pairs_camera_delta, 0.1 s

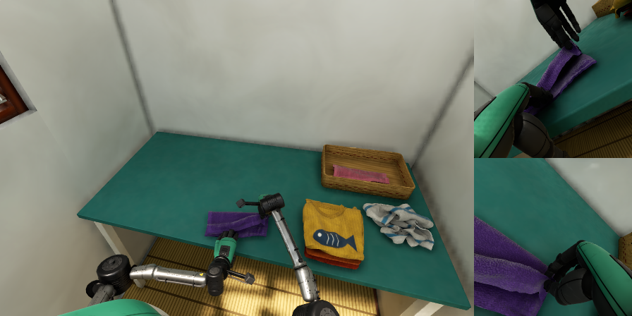R 103 233 967, 1 78 62, 4 -62 78, 0, tips 16 41 124, 22 56 126, 4 55 125, -12 51 122, -27 53 109. L -15 359 931, 11 43 90, -13 90 -41, 96, tips 15 11 123, 21 -105 125, 4 -105 125, -13 -105 122, -28 -103 103. Base. Camera 1651, -4 -78 -62

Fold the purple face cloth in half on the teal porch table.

R: position x=+0 y=+5 z=-1 rotation rx=-0.1 ry=+0.0 rz=+0.0 thumb thumb_x=+2 thumb_y=+26 thumb_z=-12 index index_x=-2 index_y=-16 index_z=-6 middle middle_x=+0 middle_y=-6 middle_z=-3 ring ring_x=+0 ring_y=-1 ring_z=+0 little little_x=+0 little_y=-1 little_z=+0 | L: position x=+0 y=+3 z=+2 rotation rx=-0.8 ry=+0.0 rz=+0.2 thumb thumb_x=+0 thumb_y=+0 thumb_z=+0 index index_x=+0 index_y=+0 index_z=+0 middle middle_x=+0 middle_y=+6 middle_z=+1 ring ring_x=+0 ring_y=+0 ring_z=+0 little little_x=+0 little_y=+0 little_z=+0 | base forward=+0 left=+0 turn_left=+0.0
